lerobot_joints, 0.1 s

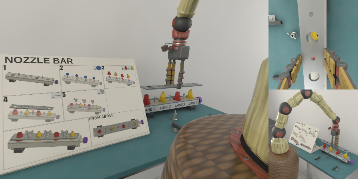R joints 21 19 26 93 0 42 64, 564 -205 154, -1 0 -100, 100 9 -1, 51. Torso joints 282. Base. Camera 0 247 289, 89 -37 -25, -37 -93 6
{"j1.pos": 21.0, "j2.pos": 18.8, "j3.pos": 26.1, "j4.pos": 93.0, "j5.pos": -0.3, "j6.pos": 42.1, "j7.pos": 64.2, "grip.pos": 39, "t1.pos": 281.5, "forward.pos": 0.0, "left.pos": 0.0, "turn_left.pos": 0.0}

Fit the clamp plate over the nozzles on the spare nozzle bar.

{"j1.pos": 20.2, "j2.pos": 20.6, "j3.pos": 26.3, "j4.pos": 91.5, "j5.pos": -0.1, "j6.pos": 41.1, "j7.pos": 64.7, "grip.pos": 31, "t1.pos": 281.6, "forward.pos": 0.0, "left.pos": 0.2, "turn_left.pos": 0.0}
